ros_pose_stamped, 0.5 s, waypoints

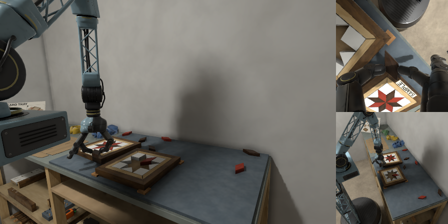R 488 101 91, -2 4 -100, -49 87 5, 28, tips 0 -28 158, 30 107 171, 0 24 160, -30 100 173. Base. Camera -181 -535 420, 92 36 -17, 36 -93 -4
pose: {position: {x: 0.4876, y: 0.1013, z: 0.0912}, orientation: {x: 0.256, y: -0.966, z: -0.023, w: 0.005}}
gripper: {position: 0.0281}
thumb: {thumb_x: 0.0000, thumb_y: -0.0276, thumb_z: 0.1581}
index: {index_x: 0.0303, index_y: 0.1066, index_z: 0.1710}
middle: {middle_x: 0.0000, middle_y: 0.0238, middle_z: 0.1599}
ring: {ring_x: -0.0303, ring_y: 0.1000, ring_z: 0.1732}
base: {forward: 0.0000, left: 0.0000, turn_left: 0.000}

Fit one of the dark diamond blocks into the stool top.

pose: {position: {x: 0.4915, y: -0.0522, z: 0.0849}, orientation: {x: -0.001, y: -1.000, z: -0.021, w: 0.001}}
gripper: {position: 0.0135}
thumb: {thumb_x: 0.0000, thumb_y: -0.0241, thumb_z: 0.1568}
index: {index_x: 0.0303, index_y: 0.1065, index_z: 0.1711}
middle: {middle_x: 0.0000, middle_y: 0.0191, middle_z: 0.1580}
ring: {ring_x: -0.0303, ring_y: 0.1001, ring_z: 0.1731}
base: {forward: 0.0001, left: 0.0000, turn_left: 0.000}
